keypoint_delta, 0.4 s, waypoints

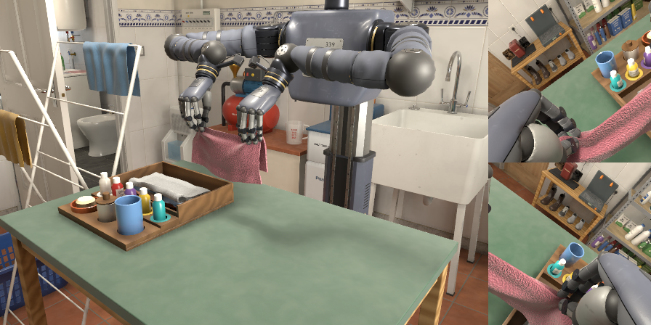R -120 268 1129, 8 99 -8, -58 -1 -81, 0, tips 16 43 123, 23 55 126, 4 55 126, -13 47 122, -28 49 109. L 8 270 1016, -10 99 7, 71 2 70, 0, tips 14 -43 123, 21 -55 126, 2 -55 126, -13 -47 122, -27 -49 109. Base. Camera 507, 0 32 95, 100 1 0

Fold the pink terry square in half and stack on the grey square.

R456500543500500502500500502t504532482i495476489m501488494r500500500l500500500 L456501543502500501502500501t506469483i498523489m502513493r500500500l500500500 B500500500
